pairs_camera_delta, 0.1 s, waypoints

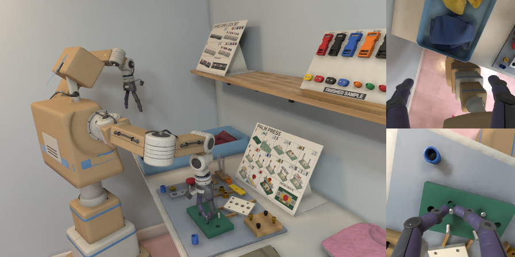R 53 334 1153, 10 95 31, -60 -19 78, 5, tips 0 -10 145, 0 12 146. L -329 -113 1662, 10 95 30, 67 16 -73, 126, tips 0 75 146, 0 -74 147. Base. Camera 1497, -10 -95 -30

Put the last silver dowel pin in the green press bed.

R: position x=+1 y=+5 z=+1 rotation rx=+0.0 ry=-0.3 rz=-0.3 grip=-5 thumb thumb_x=+0 thumb_y=+6 thumb_z=-2 index index_x=+0 index_y=-9 index_z=-3 | L: position x=+0 y=+0 z=+0 rotation rx=+0.0 ry=+0.0 rz=-0.1 | base forward=+0 left=+1 turn_left=+0.0
